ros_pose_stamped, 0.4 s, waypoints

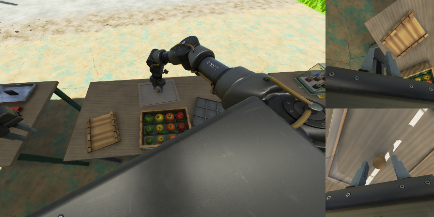R 635 -262 39, 0 0 -100, -89 -46 0, 54. L 460 370 307, 0 0 -100, 40 -92 0, 26. Base. Head -28 59. Camera 110 -31 712, 45 -23 -86, -46 -89 0
right_pose: {position: {x: 0.6351, y: -0.2622, z: 0.0389}, orientation: {x: 0.855, y: -0.519, z: -0.002, w: 0.000}}
right_gripper: {position: 0.0544}
left_pose: {position: {x: 0.4604, y: 0.3696, z: 0.3069}, orientation: {x: -0.979, y: -0.203, z: 0.000, w: 0.000}}
left_gripper: {position: 0.0264}
base: {forward: 0.0000, left: 0.0000, turn_left: 0.000}
head: {pan: -0.481, tilt: 1.038}

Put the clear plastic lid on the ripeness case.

right_pose: {position: {x: 0.6355, y: -0.2616, z: 0.0257}, orientation: {x: 0.855, y: -0.519, z: -0.001, w: 0.000}}
left_pose: {position: {x: 0.4603, y: 0.3693, z: 0.3069}, orientation: {x: -0.979, y: -0.203, z: 0.000, w: 0.000}}
base: {forward: -0.0001, left: 0.0000, turn_left: 0.000}
